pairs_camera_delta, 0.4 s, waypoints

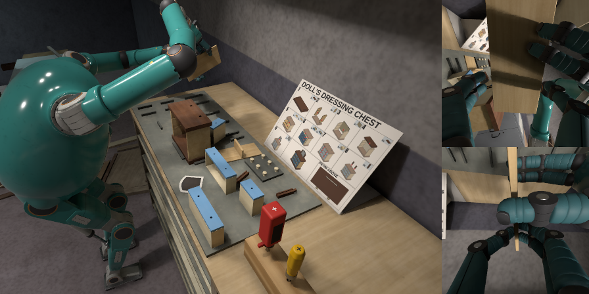R -52 -391 1136, 53 38 76, -59 -48 65, 0, tips 0 -8 145, 12 10 146, -12 10 146. L -99 -335 1143, 60 47 -64, -24 -67 -71, 100, tips 0 59 146, 12 -58 147, -12 -57 147. Base. Camera 689, 0 -80 -60

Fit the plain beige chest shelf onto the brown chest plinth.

R: position x=+1 y=+1 z=+0 grip=-1 thumb thumb_x=+0 thumb_y=+18 thumb_z=-10 index index_x=+0 index_y=-14 index_z=-6 middle middle_x=+0 middle_y=-14 middle_z=-6 | L: position x=-6 y=-4 z=+5 rotation rx=+0.5 ry=+0.0 rz=+0.2 grip=+1 thumb thumb_x=+0 thumb_y=+1 thumb_z=+0 index index_x=+0 index_y=-1 index_z=+0 middle middle_x=+0 middle_y=-1 middle_z=+0 | base forward=+0 left=+0 turn_left=+0.0
